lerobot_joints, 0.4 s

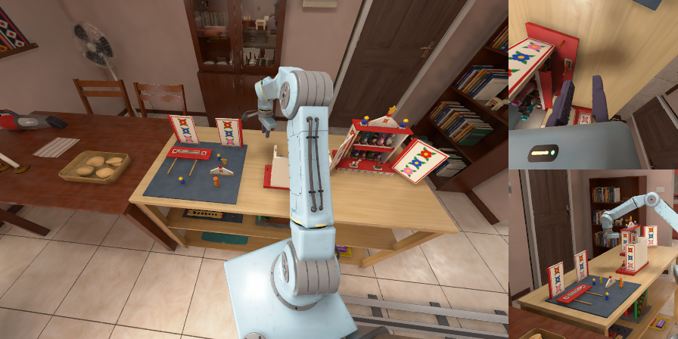R joints 16 40 10 79 -27 74 59, 638 -106 212, -1 1 -100, 100 8 -1, 29. Torso joints 525. Base. Head -19 49. Camera 14 159 710, 62 -21 -76, -32 -95 0
{"j1.pos": 16.3, "j2.pos": 39.7, "j3.pos": 9.8, "j4.pos": 79.2, "j5.pos": -27.3, "j6.pos": 73.7, "j7.pos": 59.3, "grip.pos": 40, "t1.pos": 525.2, "forward.pos": 0.0, "left.pos": 0.0, "turn_left.pos": 0.0, "pan.pos": -18.9, "tilt.pos": 49.1}

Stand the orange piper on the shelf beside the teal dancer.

{"j1.pos": 14.1, "j2.pos": 41.8, "j3.pos": 11.9, "j4.pos": 77.1, "j5.pos": -29.0, "j6.pos": 74.2, "j7.pos": 53.3, "grip.pos": 40, "t1.pos": 525.2, "forward.pos": 0.0, "left.pos": -0.1, "turn_left.pos": 0.0, "pan.pos": -18.9, "tilt.pos": 49.1}
